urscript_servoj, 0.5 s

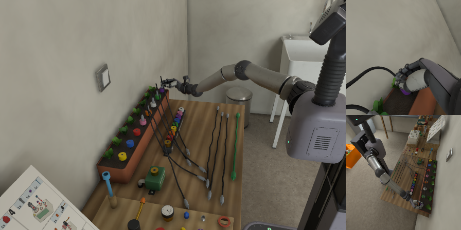R joints 102 38 14 53 -23 37 84, 721 -444 141, 95 31 -5, 31 -95 0, 6, tips 13 29 104, 21 46 106, 4 49 106, -8 36 47. Torso joints 731. Base. Camera 325 809 808, 22 -80 -56, -97 -24 -5
servoj([1.7781, 0.6613, 0.2494, 0.9230, -0.4011, 0.6468, 1.4691])
rq_move(237)
set_thumb([0.013, 0.029, 0.104])
set_index([0.021, 0.046, 0.106])
set_middle([0.004, 0.049, 0.106])
set_ring([-0.008, 0.036, 0.047])
set_torso([0.731])
set_base([0.000, 0.000, 0.0000])

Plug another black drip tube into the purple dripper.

servoj([1.7128, 0.6417, 0.2632, 0.8790, -0.3981, 0.6454, 1.4878])
rq_move(255)
set_thumb([0.015, 0.050, 0.096])
set_index([0.018, 0.036, 0.101])
set_middle([0.004, 0.036, 0.100])
